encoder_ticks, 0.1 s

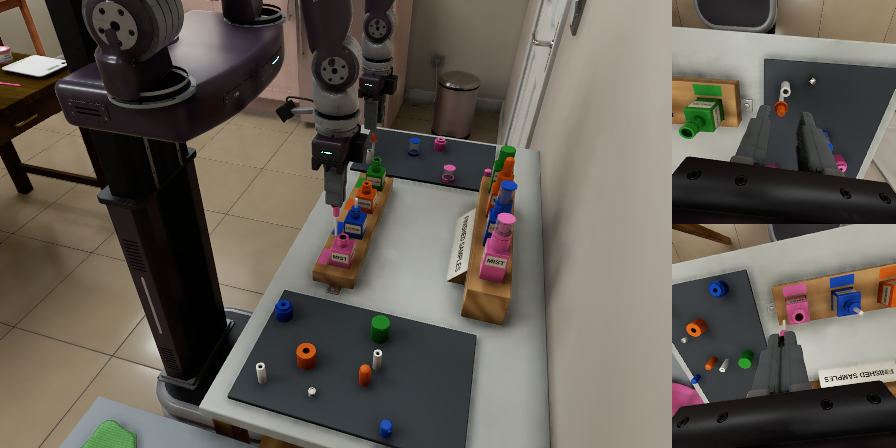R joints -8 16 41 112 -3 11 11, 340 -153 183, 0 -1 -100, 1 100 -1, 4. L joints 15 25 47 109 -9 -1 -13, 313 256 118, 0 0 -100, 13 99 0, 31. Torso joints 889. Base. Camera 524 -780 646, -22 75 -62, 96 29 1
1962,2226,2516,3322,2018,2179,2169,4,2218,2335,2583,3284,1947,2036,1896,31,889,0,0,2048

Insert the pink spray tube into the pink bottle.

1915,2253,2515,3296,2057,2178,2178,0,2218,2336,2582,3285,1947,2035,1896,31,889,0,0,2048
